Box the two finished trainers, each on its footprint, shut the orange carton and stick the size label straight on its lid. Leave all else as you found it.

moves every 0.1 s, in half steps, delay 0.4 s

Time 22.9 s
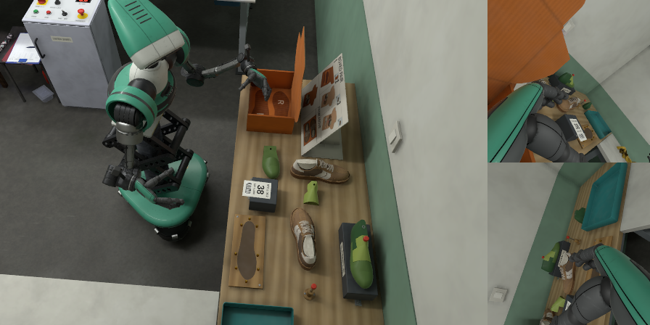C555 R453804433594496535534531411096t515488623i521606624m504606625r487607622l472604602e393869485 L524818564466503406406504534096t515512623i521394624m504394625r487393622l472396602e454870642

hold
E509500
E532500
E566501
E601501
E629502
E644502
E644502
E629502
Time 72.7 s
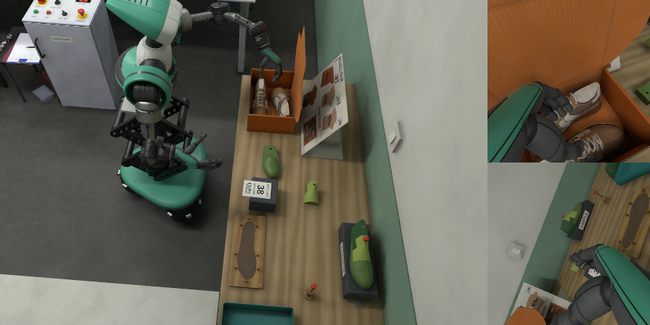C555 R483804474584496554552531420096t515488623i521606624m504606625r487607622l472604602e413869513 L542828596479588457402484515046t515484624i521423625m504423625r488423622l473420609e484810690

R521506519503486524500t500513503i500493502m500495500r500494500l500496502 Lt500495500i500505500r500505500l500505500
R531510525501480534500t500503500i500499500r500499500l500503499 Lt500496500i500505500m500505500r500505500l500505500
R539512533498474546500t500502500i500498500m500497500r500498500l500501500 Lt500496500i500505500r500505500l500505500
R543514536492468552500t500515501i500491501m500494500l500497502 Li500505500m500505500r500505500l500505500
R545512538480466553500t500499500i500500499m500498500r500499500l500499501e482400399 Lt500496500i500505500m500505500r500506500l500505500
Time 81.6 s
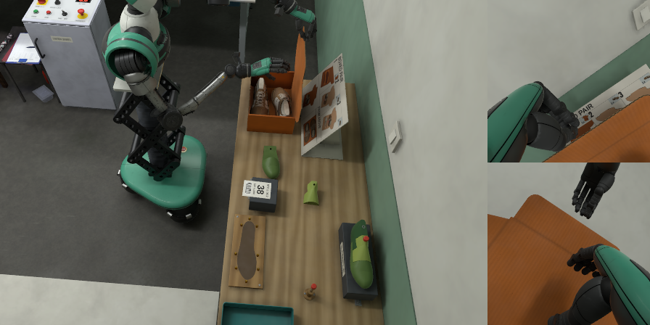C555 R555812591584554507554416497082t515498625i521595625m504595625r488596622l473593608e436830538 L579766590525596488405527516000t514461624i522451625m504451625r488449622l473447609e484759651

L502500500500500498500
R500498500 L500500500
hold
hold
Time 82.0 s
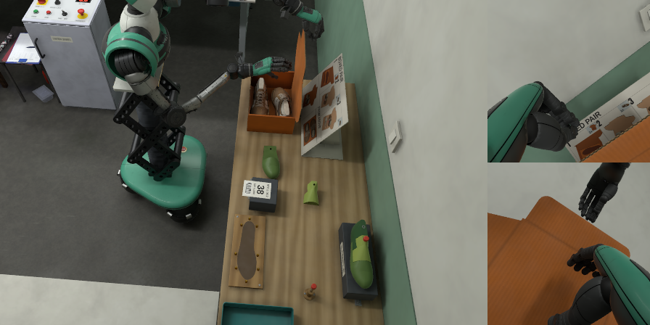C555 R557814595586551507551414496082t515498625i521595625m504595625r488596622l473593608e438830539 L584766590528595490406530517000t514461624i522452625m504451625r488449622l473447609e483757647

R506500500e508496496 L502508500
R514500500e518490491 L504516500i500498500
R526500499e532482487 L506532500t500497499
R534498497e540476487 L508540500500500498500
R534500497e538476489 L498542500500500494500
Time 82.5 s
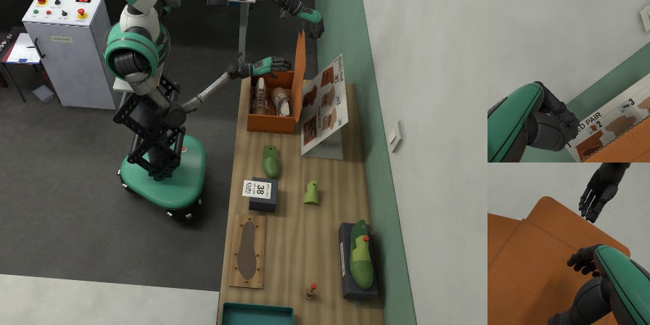C555 R557814595586551507551414496082t515498625i521595625m504595625r488596622l473593608e438829539 L584766590529595490406530517000t514461624i522452625m504451625r488449622l473447609e483757647

R528498497e530480493 L480532501500500486500
R518500497e518488495 L456524503499500478500
R508500496 L440518506499500470500
R500506494 L432520506499500464500e485560589
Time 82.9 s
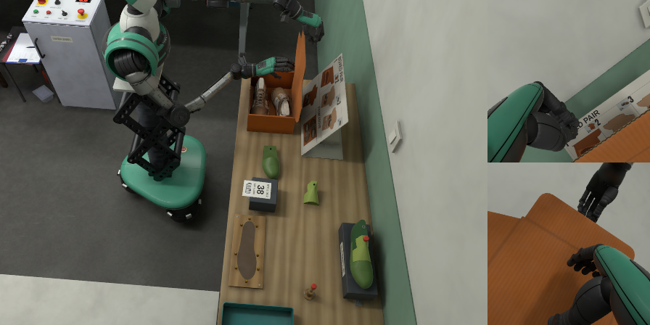C555 R562815595586551507551414496082t515498625i521595625m504595625r488596622l473593608e445825537 L585772589530595490406531517000t514461624i521452625m504451625r488449622l473447609e484762649

R500512488m500501500 L434530504499500462500
R503524478 L440544510499500464500
R507534470m500502500 L448556516499500468500t500500499
R507540466 L455560523499500470500
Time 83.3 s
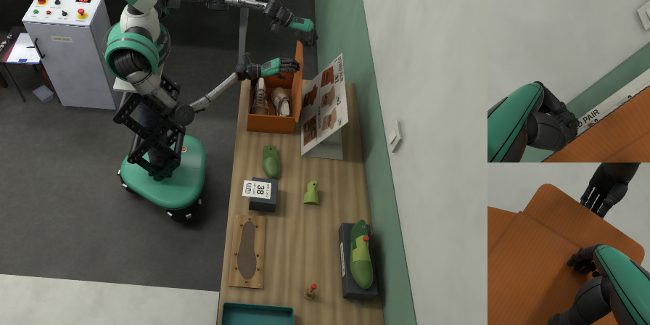C555 R565815594586551507551414496082t515498625i521595625m504594625r488595622l473593608e447824536 L575776590549587489415550516000t514459623i521451625m504451625r488449622l473447609e483774665

R505544464 L459560527499502474500
R503546464m499502501 L465558527499502480500i501499500
R501542466e482510491 L475558521500500486500e471536533
R495536466r499501500 L492560512500500492500t500494498i500502499m500502499e480526517
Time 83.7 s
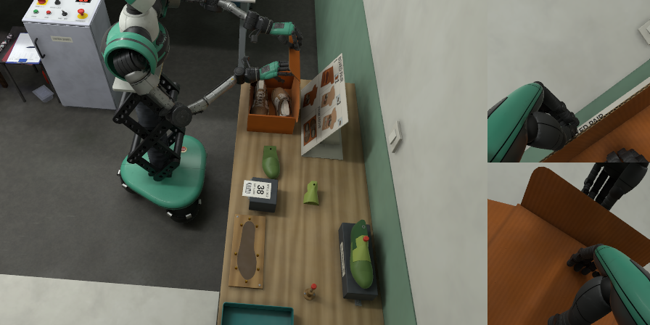C555 R565819590586550507551414497082t515498625i521595626m504595625r488595622l473593608e444825533 L565782592566574488427567515000t514459623i522450625m504450625r488449622l473447609e477786678

R489530466 L508558506t502479489i499510494m501507496
R479520465 L522552503t505467479i498518489m501511494
R469512461m500500499 L524542503t505468478i497519488
R463504451m500499499r501500500 L518528503t505471482i497516491
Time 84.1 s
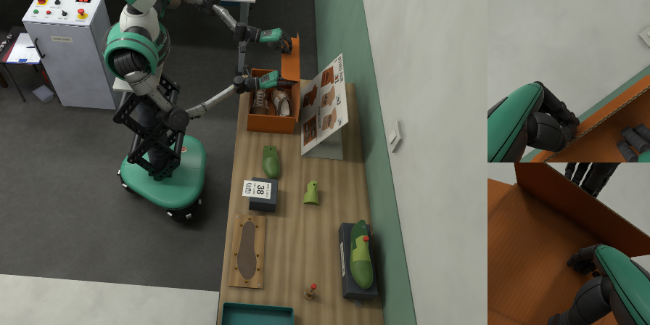C555 R564828583586551507551414496082t515498625i521595625m504595626r487596622l473593608e440827531 L558793597575564486437577515000t514457622i522450625m504450625r488449622l473447609e471794685

R462496441 L506516506t507471481i499519490
R470486431 L494502512t508470481m501513493
R480478423498502500500 L485494520i500520489
R487472414498502502500e478474433 L477486529t508470481
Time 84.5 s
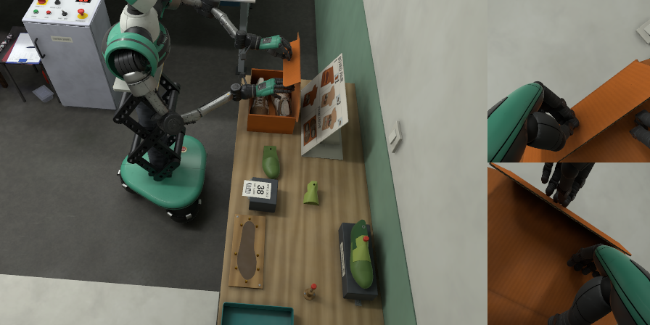C555 R559831576586551507551414496083t515498625i521595625m504596625r487596622l473593608e434828524 L562800597575564486438577515000t512452619i520451624m504449625r488449622l473447609e470797684

R491470412e480468431 L473484533i499520489
R493468410e480464435 L471480533t506476486i499516493m500511495
R495468412498502500500e480464441 L471480535500498500500t504483491i500515494m499509496r500504500l500503500
R502468420 L477484547500498498500t503491495i501510497m499506498l500504500
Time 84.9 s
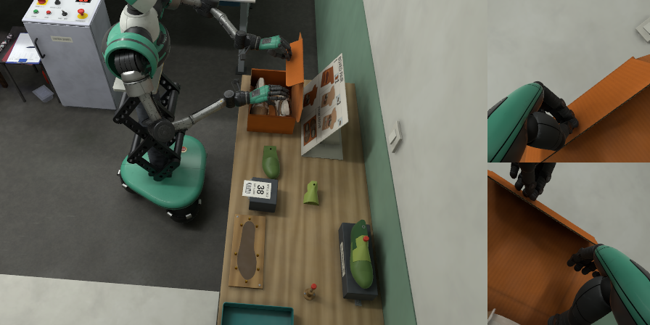C555 R553828562586551506551414496082t515498625i521595625m504595625r488596622l473593608e427826512 L559800600575564486437577515000t513451620i521451624m505448625r488449622l473447609e468797688

R508468430 L488494562498498496500t502499498i503507498m499504499
R518468443 L505504584496498494500t504500500i504503499m501503499r500497499l500498500e456486559
R525468455 L515510602494498490500t502502501i499503499r500500499l500501500e448484564
R529470463 L523514613494498488500t502500501i498502499
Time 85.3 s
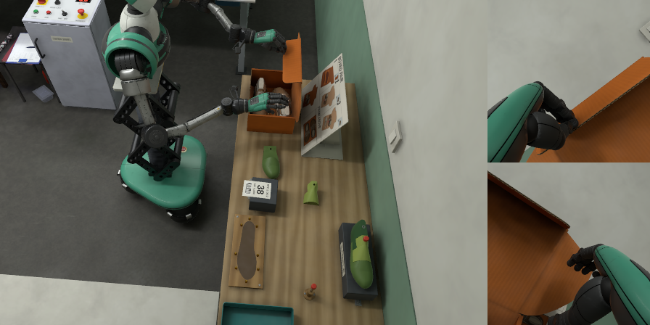C555 R552821544585552505552415497082t515498625i521595625m504595625r488596622l473593608e423819500 L553796606576564486438577515000t510452620i517450625m503448626r487451622l473448609e464795695

R531472463 L525518615494498488500
R533470463 L527516615496498488500t502498501i498502499r500499500l500499500
R531468463 L525516615496498488500i499501499r500497500l500496500
R529470463 L523514615494496488500t503496500i499503499e457488531
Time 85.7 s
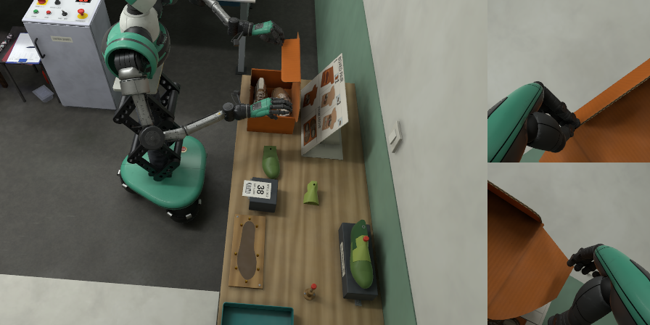C555 R555815533585552505552415497082t515498625i521595625m504595625r488596622l473593608e425814495 L554796623579560486442580512000t512455621i523453625m504449626r487451621l473450609e454792707

R531472465 L525516609494496490500t503495499i499505498m501504498
R537476471 L537516591496498490500t503495499
R543480477500500502500 L552520568496498492500t503498499i499504498m500503498
R554488484 L569524538t502503501i500501500m500502499
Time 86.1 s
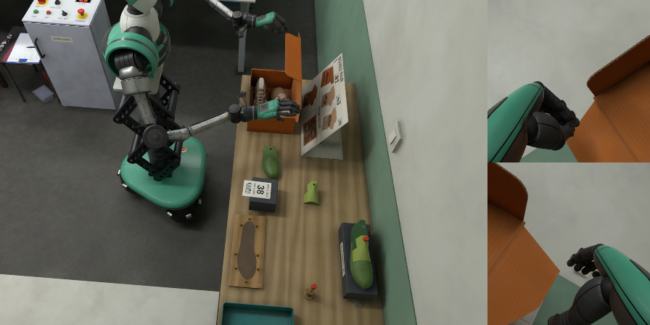C555 R561809525585552505552415497082t515498625i521595625m504595625r488596622l473593608e429809492 L560799646584553484448585508000t513454622i522450625m503449626r487451621l473449609e444791715

R560494488 L583526516t502504501
R562500494 L586526501e558532442
R558500494 L582524496e560524438
R544500499 L562518494t501502500m500501499e548514449
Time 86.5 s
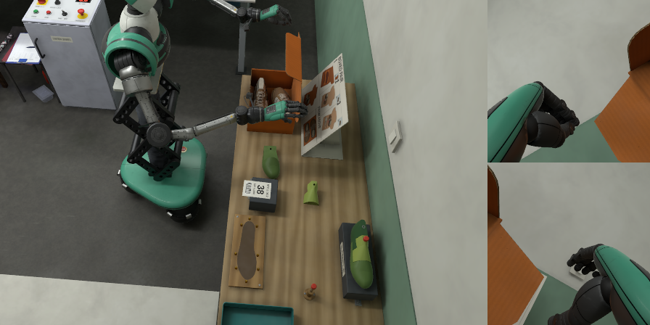C555 R569804520585553505553415497082t515498625i521595625m504595625r488596622l473593608e436806493 L569803663587547484453588504000t513453622i522450625m504448626r487450621l473447609e444794714

R528500499 L542510495t501502500i500501500
R512498502 L520502497
hold
R498498500 Lt501502501
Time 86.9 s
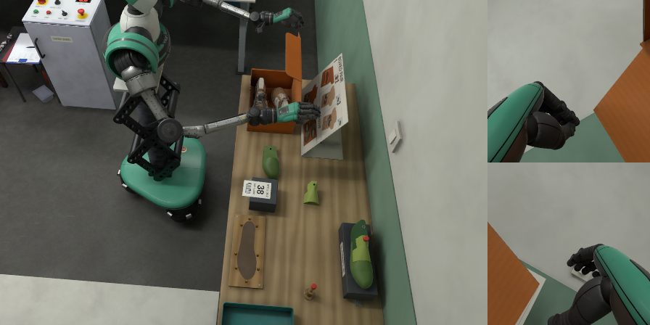C555 R581804518585553505553415497082t515498625i521595625m504595625r488596622l473593608e445805500 L586808663587547484453588504000t513455622i522450626m504449626r487450621l473447609e455799702

hold
L500500500i500499500
Lt501502500
hold
